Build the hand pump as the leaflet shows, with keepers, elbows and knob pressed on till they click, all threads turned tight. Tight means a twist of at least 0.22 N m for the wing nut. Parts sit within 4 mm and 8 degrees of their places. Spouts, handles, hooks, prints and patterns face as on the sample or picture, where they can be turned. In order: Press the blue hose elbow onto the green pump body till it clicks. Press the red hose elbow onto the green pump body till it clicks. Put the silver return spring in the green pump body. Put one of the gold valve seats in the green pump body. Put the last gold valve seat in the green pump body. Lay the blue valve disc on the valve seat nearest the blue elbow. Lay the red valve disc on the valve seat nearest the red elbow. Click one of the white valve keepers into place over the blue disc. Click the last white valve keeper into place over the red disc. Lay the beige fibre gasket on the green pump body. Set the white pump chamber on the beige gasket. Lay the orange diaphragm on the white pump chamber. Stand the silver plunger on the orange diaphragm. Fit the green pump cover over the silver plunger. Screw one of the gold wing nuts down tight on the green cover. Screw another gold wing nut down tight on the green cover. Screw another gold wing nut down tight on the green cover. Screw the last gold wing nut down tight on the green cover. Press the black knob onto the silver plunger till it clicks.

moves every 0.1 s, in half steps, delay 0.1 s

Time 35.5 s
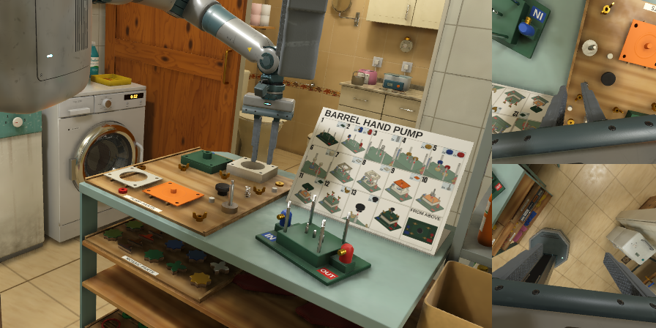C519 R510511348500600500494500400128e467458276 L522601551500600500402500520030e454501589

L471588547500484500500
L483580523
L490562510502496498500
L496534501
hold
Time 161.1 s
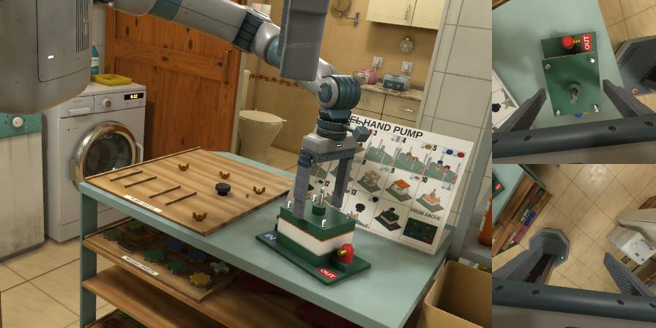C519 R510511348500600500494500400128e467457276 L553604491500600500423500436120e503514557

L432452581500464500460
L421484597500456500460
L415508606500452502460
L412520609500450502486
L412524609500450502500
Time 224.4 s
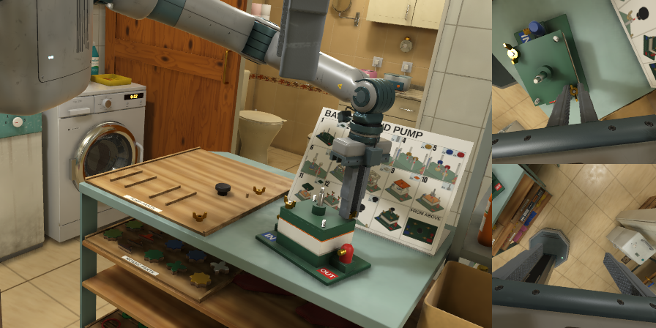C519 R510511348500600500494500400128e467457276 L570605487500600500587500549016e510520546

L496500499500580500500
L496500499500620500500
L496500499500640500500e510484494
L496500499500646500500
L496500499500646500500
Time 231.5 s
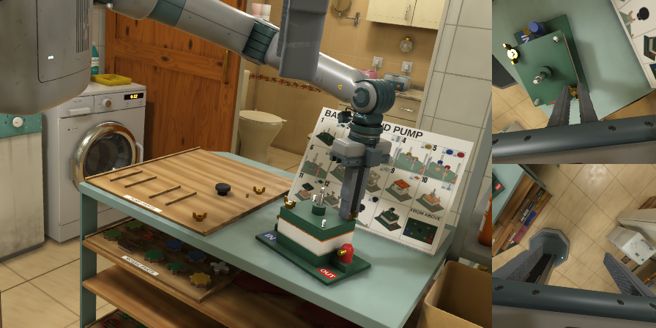C519 R510511348500600500494500400128e467457276 L570605487500600500587500549015e510521546

L496500499500580500500
L496500499500620500500
L496500499500638500500
L496500499500646500500
L496500499500646500500e510488492
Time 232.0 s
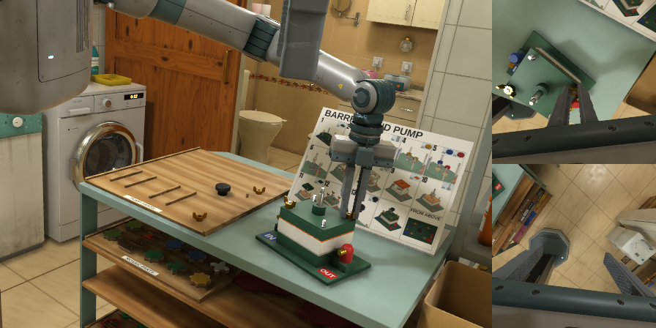C519 R510511348500600500494500400128e467457276 L570605487500600500599500485015e511519546

L496500499500646500500
L494500499500646500500
L494500499500646500500
L494500499500646500500e507484495
L494500499500646500500
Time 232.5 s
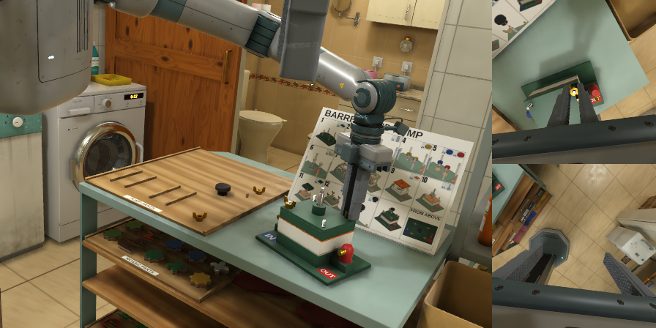C519 R510511348500600500494500400128e467457276 L570605487500600500535500406015e512516546

L492500500500648500500
L492500500500646500500
L492500500500646500500
L492500500502646500500
L493500503502646500500
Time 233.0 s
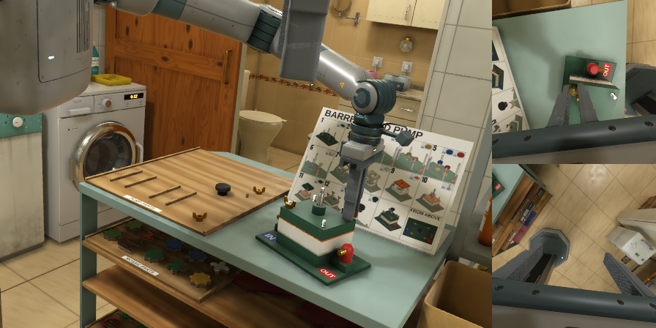C519 R510511348500600500494500400128e467457276 L570605486500600500435500424015e513513546

L493500503502646500500e505488495
L493500503502646500500
L493500503502646500500
L495500505502646500500
L495500505502646500500
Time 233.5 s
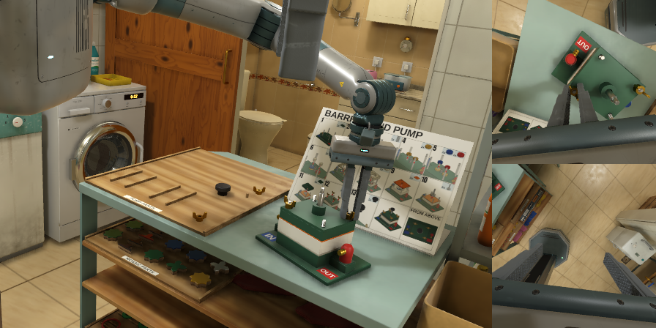C519 R510511348500600500494500400128e467457276 L570605486500600500402500519015e513511545

L495500505502646500500
L495500505502646500500e505488495
L497500503500646500500
L497500503500646500500
L497500503500646500500
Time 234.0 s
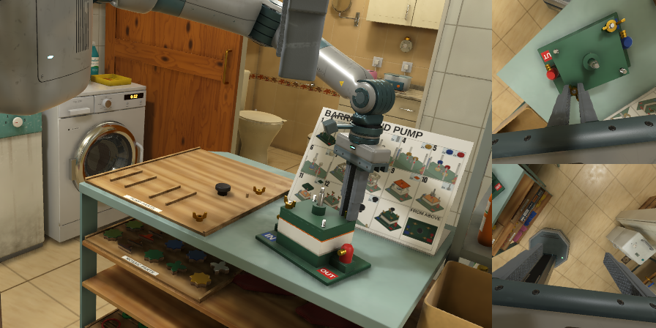C519 R510511348500600500494500400128e467457276 L569605486500600500469500595015e514509545

L497500503500646500500
L498500502500634500500e506492493
L498500502500610500500
L498500502500578500500
L498500500500544500500
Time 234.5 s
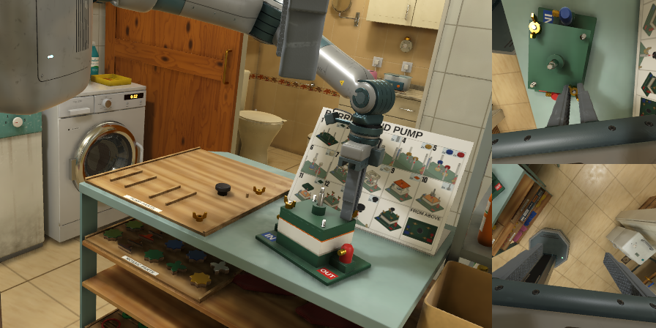C519 R510511348500600500494500400128e467457276 L569606487500600500560500580015e515507545

hold
hold
hold
L496500499500500498529
L496498499500492498500
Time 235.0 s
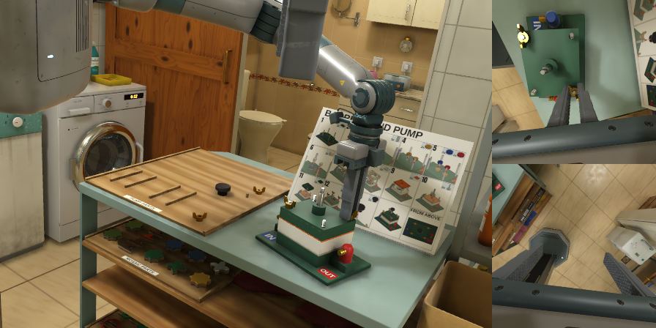C519 R510511348500600500494500400128e467457276 L570606487500600500570500571017e515507545

L498498500500452500500
L498496500500406500500
L498498502500372500500
L498498502500360500500e503506495
L498498502500356500500
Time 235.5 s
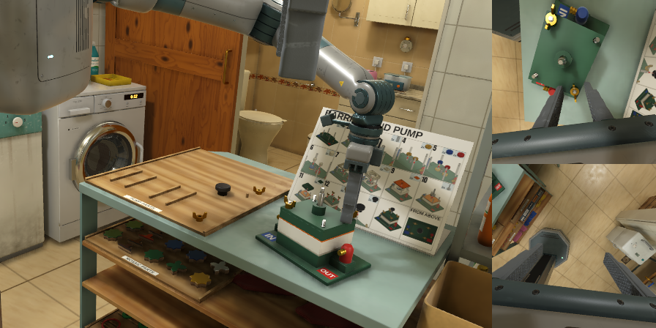C519 R510511348500600500494500400128e467457276 L569606487500600500525500597044e514508545

L500496500498356498500
L498498498500356498500
L498498500500356500500
L498498500500356500500
L498498500498356500500e500506498
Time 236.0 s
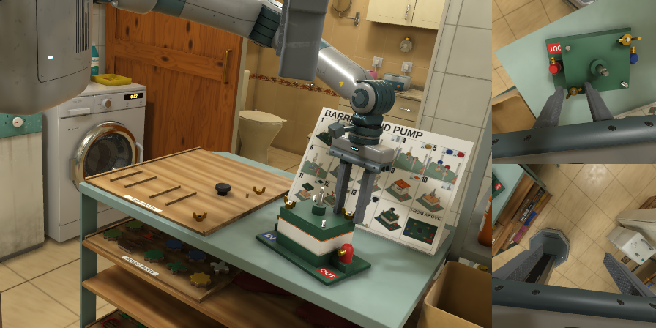C519 R510511348500600500494500400128e467457276 L569605487500600500428500569044e514510545

L498498502500356498500
L500498500498356498500
L500498502500356500500
L498500502498356500500
L498498502500356500500
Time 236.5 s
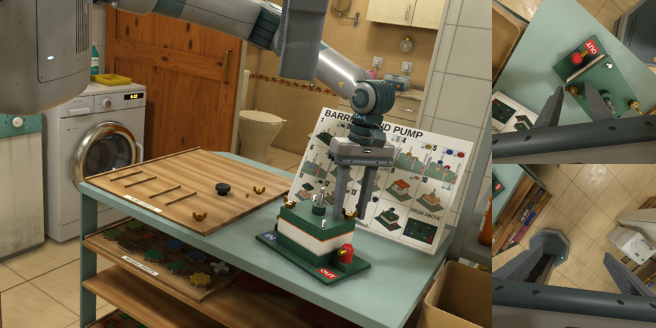C519 R510511348500600500494500400128e467457276 L570605487500600500404500471044e513511545

L498500502500356500500
L498498500500356500500e501510494
L500498502500356498500
L498498500500356498500
L498498502500356500500
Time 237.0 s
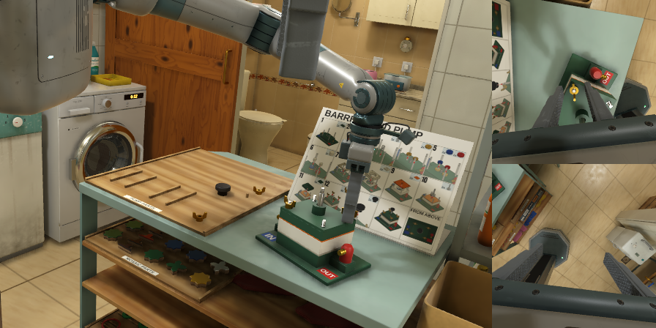C519 R510511348500600500494500400128e467457276 L570605487500600500479500402044e513514546

L496498501500356500500
L498498502500356500500e498510498
L498498502500356498500
L498498502500356498500
L498498502500356500500
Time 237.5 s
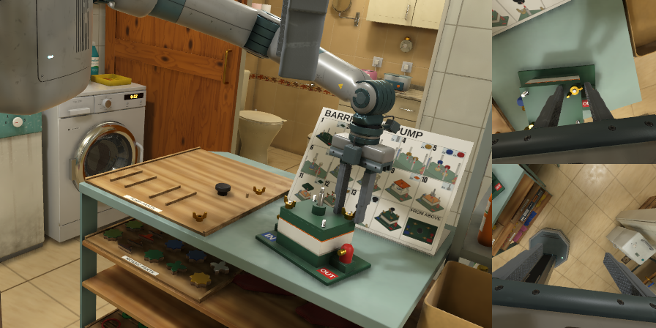C519 R510511348500600500494500400128e467457276 L570606487500600500575500434044e512516546

L496498501500356500500
L498498502500358500500
L496500499500372500500e499512496
L498498500500392500500
L498498500500426500500
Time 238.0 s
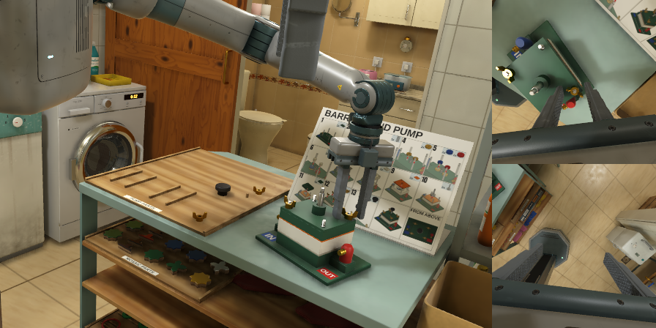C519 R510511348500600500494500400128e467457276 L570606487500600500596500528044e511520546

L498498502500460500460
L498498502500486500460
L498498502500498500468
hold
hold
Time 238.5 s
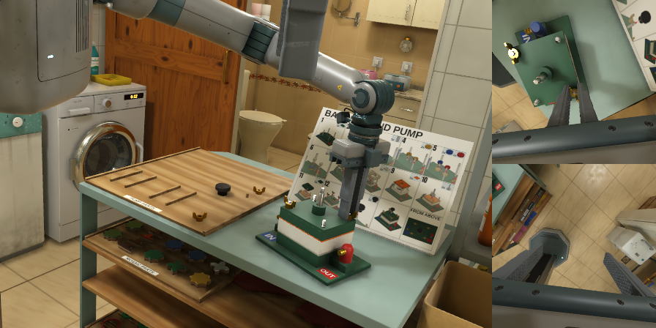C519 R510511348500600500494500400128e467457276 L569606488500600501586500551015e510520546

L499498496498534500500
L499498496498580500500
L499498496498622500500
L499500496498640500500e509484496
L497500495500646500500
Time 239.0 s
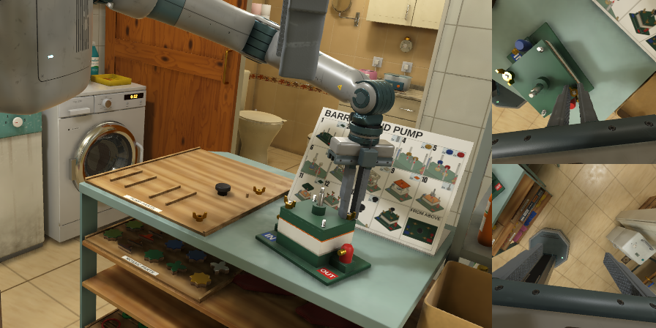C519 R510511348500600500494500400128e467457276 L570606488500600501600500509015e511520546

L495500495500646500500
L495500495500648500500
L493500494500648502500
L491500494500648502500
L491500496500646502500
